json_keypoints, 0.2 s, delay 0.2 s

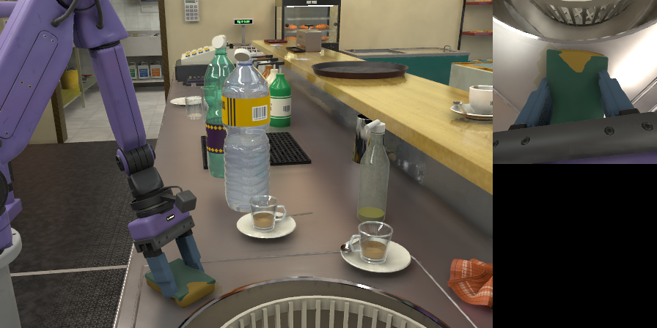R 334 8 20, 31 -22 -93, -58 -82 0, 58. Camera 399 -668 448, 6 95 -32, 100 -7 -2
{"arm": {"points": [297.2, 34.4, 131.3, 356.3, 40.1, 20.0, 311.5, -23.5, 20.2]}}

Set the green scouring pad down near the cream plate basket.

{"arm": {"points": [330.2, 68.0, 131.0, 389.0, 73.8, 19.6, 344.8, 10.8, 19.6]}}
